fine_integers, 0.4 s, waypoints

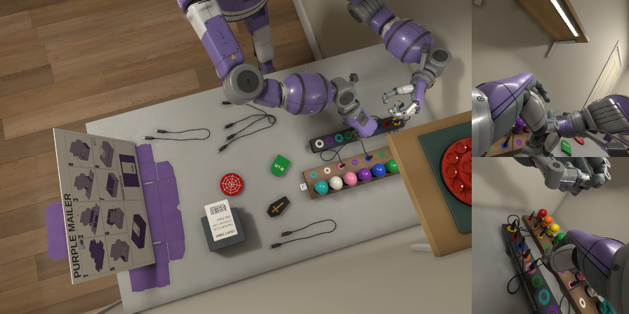R 545 174 87, 7 7 -100, 86 49 10, 0, tips 35 65 102, 21 42 64, 5 41 64, -10 38 59. L 531 209 233, -11 -95 -29, -89 22 -39, 10, tips 18 -29 106, 18 -65 108, 7 -43 74, -10 -41 66. Base. Camera 703 -345 1181, -21 10 -97, 39 92 1
54507,17381,8728,15623,26960,1518,0,3489,6484,10185,2069,4203,6366,506,4075,6379,-986,3774,5869,53135,20930,23294,10259,-18010,12401,1017,1801,-2896,10604,1765,-6521,10825,661,-4306,7431,-987,-4055,6566,0,0,0

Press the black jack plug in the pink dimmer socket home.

52720,19631,3894,14664,27258,1177,0,3527,6520,10145,2073,4189,6375,506,4067,6416,-988,3776,5860,53146,20935,23247,10264,-18005,12398,1034,1792,-2840,10651,1764,-6515,10818,661,-4310,7445,-985,-4054,6513,5,13,1
